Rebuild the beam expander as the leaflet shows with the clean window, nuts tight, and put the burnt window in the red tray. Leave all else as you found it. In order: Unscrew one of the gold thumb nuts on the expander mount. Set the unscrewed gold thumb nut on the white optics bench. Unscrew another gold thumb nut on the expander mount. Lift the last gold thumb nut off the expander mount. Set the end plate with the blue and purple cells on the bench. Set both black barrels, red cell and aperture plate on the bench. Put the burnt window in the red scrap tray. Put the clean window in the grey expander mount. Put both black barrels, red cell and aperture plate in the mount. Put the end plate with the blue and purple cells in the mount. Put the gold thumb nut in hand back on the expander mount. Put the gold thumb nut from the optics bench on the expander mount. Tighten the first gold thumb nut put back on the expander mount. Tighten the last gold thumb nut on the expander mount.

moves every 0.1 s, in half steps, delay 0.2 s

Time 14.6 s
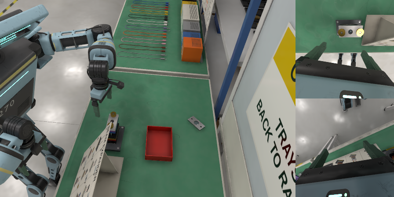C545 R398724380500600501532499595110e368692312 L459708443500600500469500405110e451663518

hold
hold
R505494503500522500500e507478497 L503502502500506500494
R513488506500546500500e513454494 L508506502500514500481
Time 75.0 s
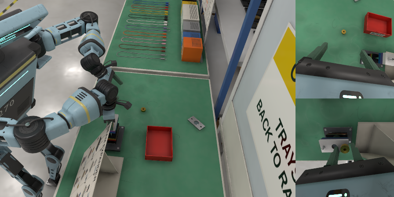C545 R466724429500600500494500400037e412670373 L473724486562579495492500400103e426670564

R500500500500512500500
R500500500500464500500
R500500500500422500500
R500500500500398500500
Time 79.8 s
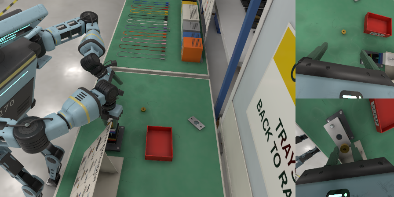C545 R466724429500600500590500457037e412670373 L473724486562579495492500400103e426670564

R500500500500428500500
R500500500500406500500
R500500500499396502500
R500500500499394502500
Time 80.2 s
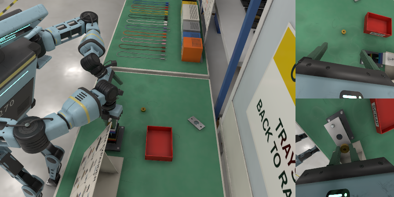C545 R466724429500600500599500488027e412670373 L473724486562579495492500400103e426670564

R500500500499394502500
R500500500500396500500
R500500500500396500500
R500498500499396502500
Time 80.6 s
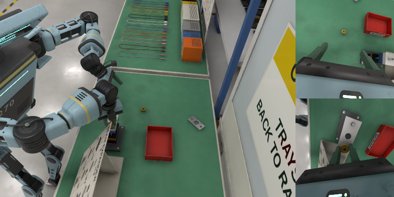C545 R466724429500600500579500561027e412670373 L473724486562579495492500400103e426670564

R500498500499396502500
R500500500500394500500
R500498500500394500500
R500496500499398502500
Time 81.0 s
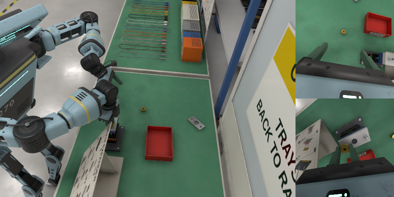C545 R466723429500600500514500599027e412670373 L473724486562579495492500400103e426670564

R500494500499418502500
R500494500500440500500
R500496500500468500500
R500498500500490500500
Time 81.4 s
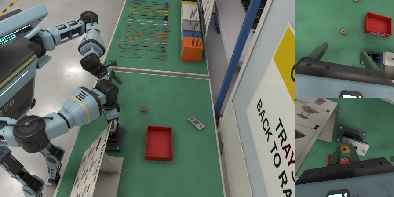C545 R466723429499600500449500586027e412669373 L473724486562579495492500400103e426670564

hold
hold
R500480500 L495486485
R498458499 L487474467502500501500
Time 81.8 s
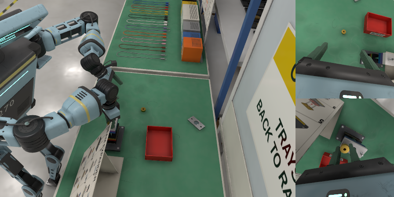C545 R466722429499600500441499581027e412669373 L473724486562579495492500400103e426670564

R488448493 L478470440
R472454481 L470476419
R447468463 L466486405e571484402
R423486449 L464494401e567486393
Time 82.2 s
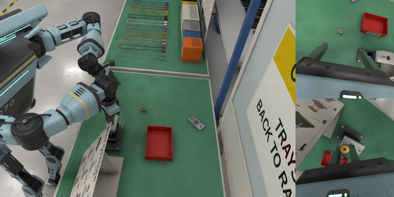C545 R464714428500600500441500581027e411664370 L470719477561579495492500400103e436668554

R412494440 L464498401e558494385
R412494440 L464502401e548500382
R411494442 L466512405e537506385
R409496442 L468524413e526514392
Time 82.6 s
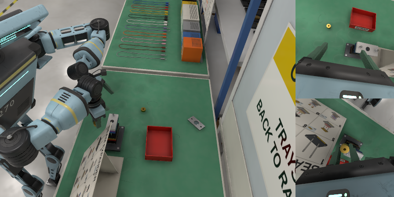C545 R449710416500600500441500581027e405664349 L462717456561579495492500400103e449666529

R411494442 L477528434
R411494442 L484528457
R410494443 L493518481
R409494442
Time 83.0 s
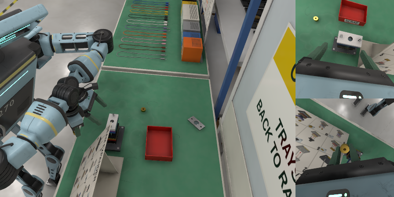C545 R430709403500600500441500581027e395664332 L457722439561579496492500400103e453670511

R411494442
R416494445e430496439
R434496455
R453496469
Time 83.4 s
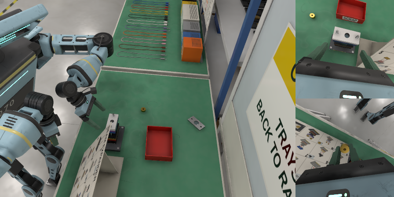C545 R411708391501600500441501581027e381664318 L456724438561579495492500400103e453670510

R476498486
R493500496
hold
hold
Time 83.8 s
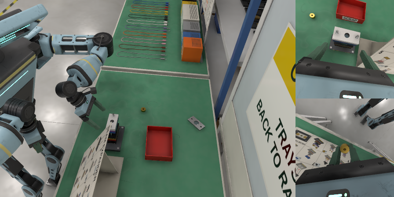C545 R402707385500600500441500581027e375664314 L456724438561579495492500400103e453670510

hold
hold
hold
L513508498
L528516496
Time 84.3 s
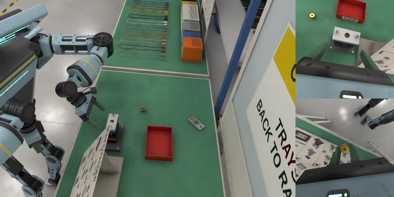C545 R402707385500600500441500581027e375664314 L456724438561579495492500400103e453670510

L540524496
L545526495
L540524496
L531516495
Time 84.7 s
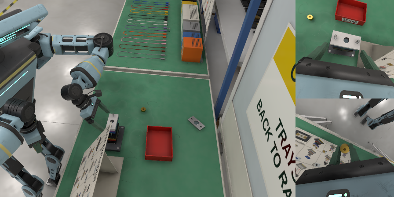C545 R403707385500600500441500581027e375664314 L464728437561579495492500400103e452672512

L524512498
L520508498
L512504500
hold
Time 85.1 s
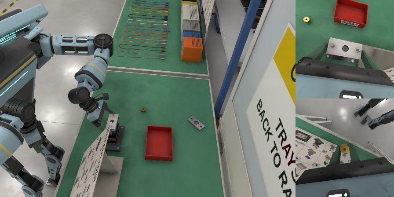C545 R403707385500600500441500581027e375664314 L470731436561579495492500400103e452674513

L500500500
L498500499500500500477
hold
L500500500
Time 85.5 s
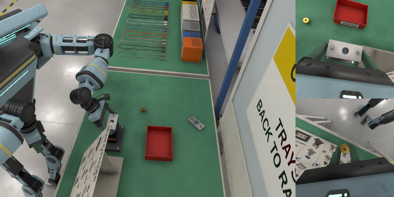C545 R403707385500600500441500581027e375664314 L470731436561579495492500400097e452674513

hold
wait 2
L500482500
L500462500
L500436500
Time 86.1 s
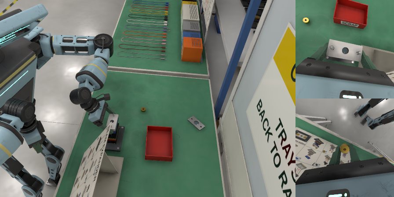C545 R403707385500600500441500581027e375664314 L470731436561579495492500400092e452673513

L498422499
L500430500
L500454500
L500478500
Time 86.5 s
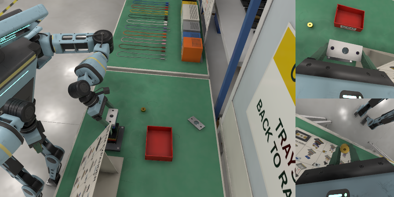C545 R403707385500600500441500581027e375664314 L470718436561579495492500400092e452666514

L501490498
hold
hold
L503500523
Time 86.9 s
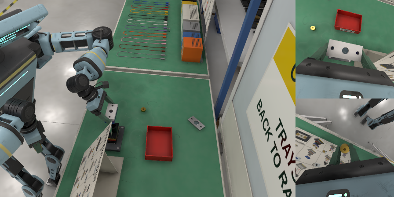C545 R403707385500600500441500581027e375664314 L470713436561579495492500400092e452664514

L508500549
L513498578
L517498599
L519498607
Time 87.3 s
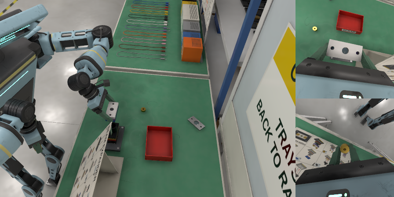C545 R403707385500600500441500581027e375664314 L471714443561579495492500400092e450665524

L519498607500498500500
L517498606e442502608
L516498608e431502606
L518498609e423510601
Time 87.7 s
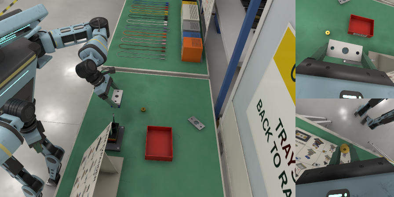C545 R403707385500600500441500581027e375664314 L475713466561579495492500400092e439666548

L519498607e417510595
L517500606e414510581
L519502605
L520514603
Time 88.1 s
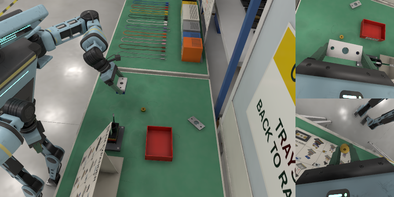C545 R403707385500600500441500581027e375664314 L479714490561579495492500400092e422668568

L516536596
L513560578499498497500
L509584555
L506598529
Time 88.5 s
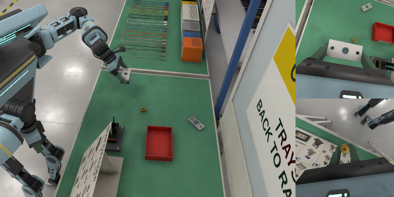C545 R403707385500600500441500581027e375664314 L482719511561579496493500400092e405671578

L501604510
L498606499
L498604499
L498582499
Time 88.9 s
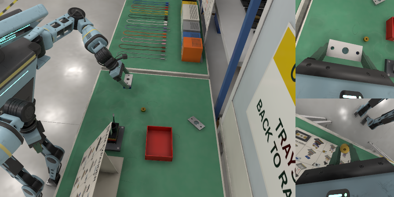C545 R403707385500600500441500581027e375664314 L483741517562579496493500400092e407674577

L497556498
L498534496
L498520499
L500508500
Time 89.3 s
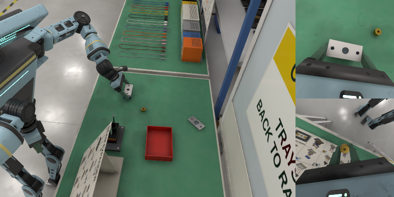C545 R403707385500600500441500581027e375664314 L483757517562578496493500400092e411677575

hold
L500502500499500502500
hold
hold
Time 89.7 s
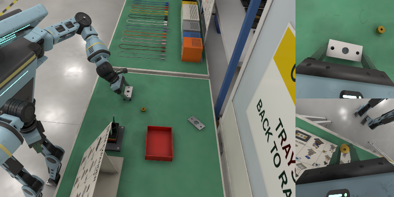C545 R402707385500600500441500581027e375664314 L483758517562579496493501400092e412678574

L500502500498500499511
L500500500
hold
L497496501
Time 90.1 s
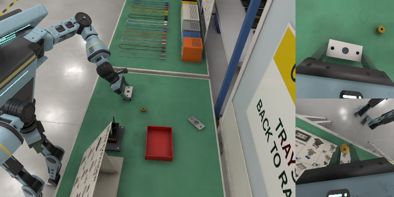C545 R402707385500600500441500581027e375664314 L483759517562579496493501400103e412678574

L477490503
L457482505
L438462502
L432440496
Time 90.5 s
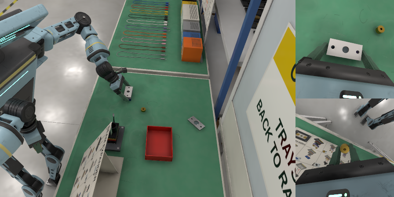C545 R403707385500600500441500581027e375664314 L480757517562579496493500400103e408677576

L451424473
L475424448
L486446419
L485474402e590508452
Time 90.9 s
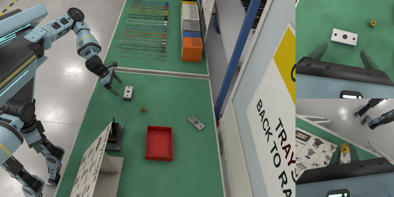C545 R402707385500600500441500581027e375664314 L468744514562578496493500400103e402674579

L483492394e608508434
L483496394500502500500e608508418
L480502394
L481500393
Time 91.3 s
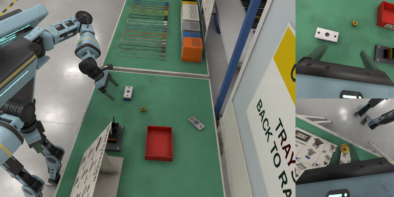C545 R403707385500600499441500581027e375664314 L465738493562578495493500400103e423676566

L481500393
L481500393502500501500
L481500393e563512377
L481502393e550510378
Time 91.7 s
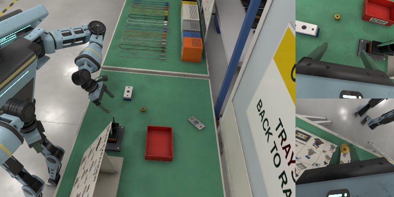C545 R403707385500600499441500581027e375664314 L461738469562579495492500400103e442680543

L481510395
L482520403
L486524426
L491526453
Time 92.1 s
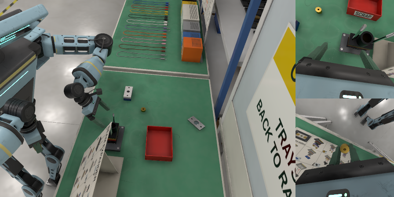C545 R403707385500600500441500581027e375664314 L458740446561579496493501400103e451683517

L496518479
L499506495
L500500500
hold
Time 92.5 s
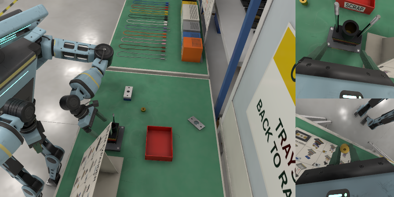C545 R403707385500600500441500581027e375664314 L456744438561579496493500400103e451686510

hold
hold
L500500500
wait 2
L513508498
L527518498
L540526496
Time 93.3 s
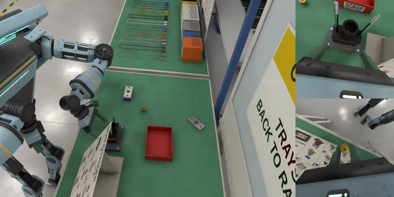C545 R402707385500600500441500581027e375664314 L457745437561579495492500400103e451686510

L544528496
L540524496
L530516497
L525510497
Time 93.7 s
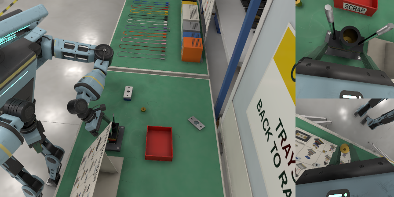C545 R403707385500600500441500581027e375664314 L466750437561579496492501400103e451688511

L520508498
L512504500
L504502500
hold
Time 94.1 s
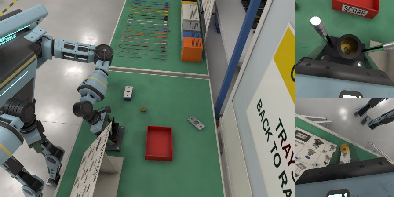C545 R403707385500600500441500581027e375664314 L470752436561579496492500400103e451688511

L498500499498500499477
hold
hold
hold
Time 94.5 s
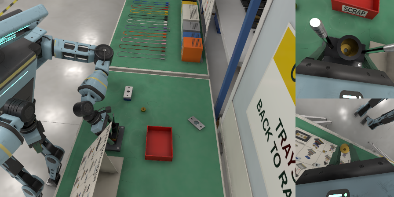C545 R403707385500600500441500581027e375664314 L470752436562578495492500400092e451688512

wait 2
L500482500
L500460500
L501428498500500500500
L498410499
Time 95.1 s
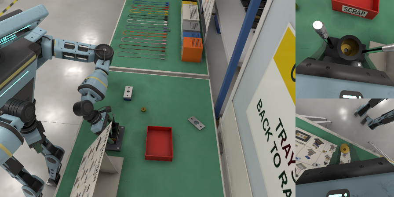C545 R403707385500600500441500581027e375664314 L470749436561579495492500400092e451686512

L500404500
L500406500
L500408500
L500410500
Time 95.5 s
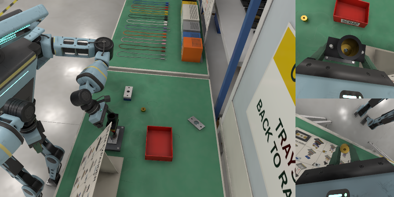C545 R403707385500600500441500581027e375664314 L470730436561579495492500400092e452676514

L500428500
L500450500
L500474500
hold
